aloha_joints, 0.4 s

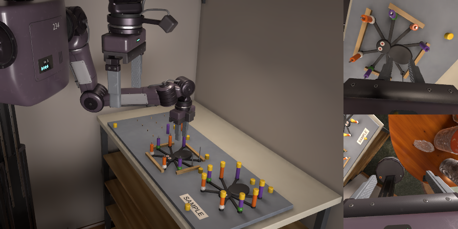R joints -24 146 43 102 -81 49 140, 454 -234 497, 0 0 -100, 0 -100 0, 110. L joints 7 10 5 95 38 -106 113, 462 351 106, 0 0 -100, 42 91 0, 34. Torso joints 842. Base. Camera 694 -865 745, -20 89 -40, 97 24 4
[0.116, 0.181, 0.081, 1.665, 0.660, -1.849, 1.968, 0.31, -0.415, 2.553, 0.753, 1.779, -1.408, 0.856, 2.436, 1.00, 0.842, 0.000, 0.000, 0.000]

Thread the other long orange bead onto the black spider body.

[0.147, 0.202, 0.330, 1.570, 0.608, -1.813, 1.759, 0.31, -0.416, 2.554, 0.753, 1.779, -1.408, 0.856, 2.436, 1.00, 0.842, 0.000, 0.000, 0.000]
